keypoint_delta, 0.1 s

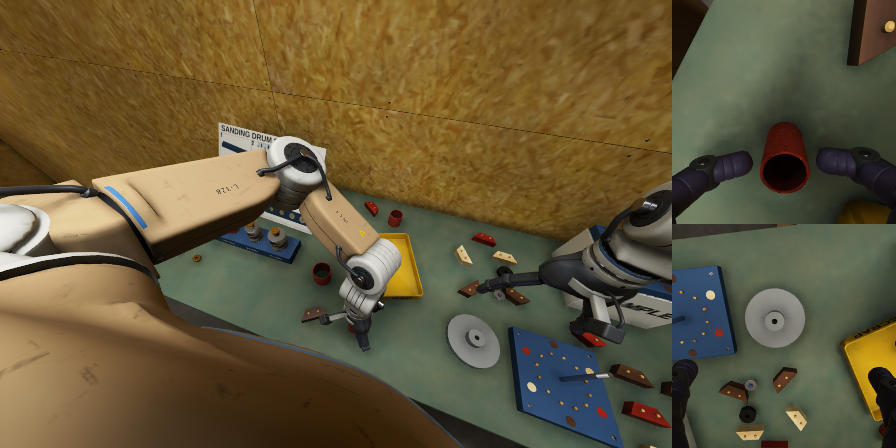R 338 400 130, 0 100 0, -88 0 47, 126, tips 0 -74 146, 0 74 147. L 48 634 159, 0 100 0, -31 0 95, 43, tips 0 30 130, 0 -29 130. Base. Head 28 51. Camera 662, 0 78 62, 100 0 0

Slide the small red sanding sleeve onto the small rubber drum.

R500500500 L500500500503500489496500511t500493500i500505500
